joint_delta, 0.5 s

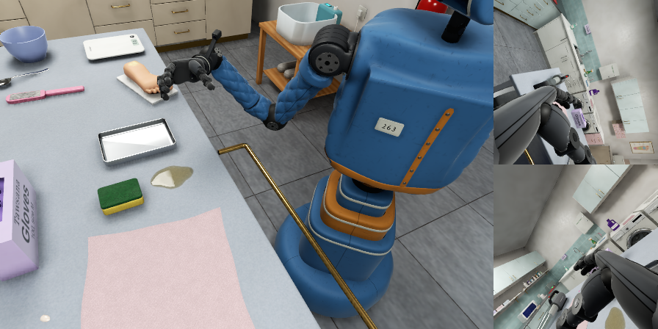R joints -2 19 85 122 99 -73 41, 297 -558 1087, 80 60 1, 59 -79 17, 90, tips 17 -7 123, 28 99 125, 6 100 125, -17 100 121. L joints 70 28 -21 108 88 -64 106, 521 56 1277, -21 -97 16, -88 25 40, 96, tips 17 13 122, 29 -106 124, 6 -107 125, -18 -107 121. Torso joints 299. Camera 896 -223 1514, -67 -19 -72, -33 94 5

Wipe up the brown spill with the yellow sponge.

R524576442405512459275473t500522502i499487501m500493500r500498500
